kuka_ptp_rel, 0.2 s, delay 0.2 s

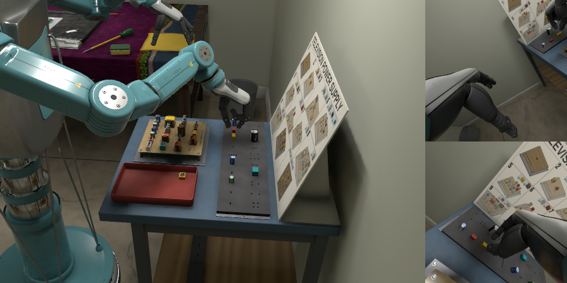R joints 67 13 -63 73 25 -80 61, 629 -83 61, 0 0 -100, 99 -17 0, 5, tips 15 32 125, 15 61 126, 6 43 75. L joints 47 51 -30 128 45 -97 47, 470 261 170, 0 0 -100, -100 0 0, 96, tips 15 12 123, 21 -106 124, 4 -106 125. Torso joints 318. Base. Camera 455 -1037 654, 10 82 -56, 99 -11 2

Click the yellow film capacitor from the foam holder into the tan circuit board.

R: PTP_REL {A1 -0.75, A2 -0.27, A3 -0.25, A4 -1.09, A5 -0.62, A6 1.34, A7 0.13}
R: SET_thumb({thumb_x 0.0, thumb_y 2.1, thumb_z 0.0})
